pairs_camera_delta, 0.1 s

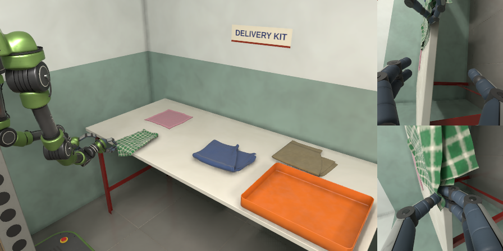R -464 124 1843, 58 1 81, -23 96 15, 0, tips 0 -5 145, 12 5 147, -12 4 147. L -625 124 1897, 93 7 36, -16 96 23, 100, tips 0 59 145, 12 -57 147, -12 -58 147. Base. Camera 1704, -2 -90 -43

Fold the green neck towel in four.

R: position x=+1 y=-1 z=-1 rotation rx=+0.1 ry=+0.0 rz=+0.6 thumb thumb_x=+0 thumb_y=+27 thumb_z=-17 index index_x=+0 index_y=-21 index_z=-12 middle middle_x=+0 middle_y=-24 middle_z=-13 | L: position x=+0 y=+0 z=+0 grip=+1 thumb thumb_x=+0 thumb_y=-1 thumb_z=+0 index index_x=+0 index_y=+0 index_z=+0 middle middle_x=+0 middle_y=+0 middle_z=+0
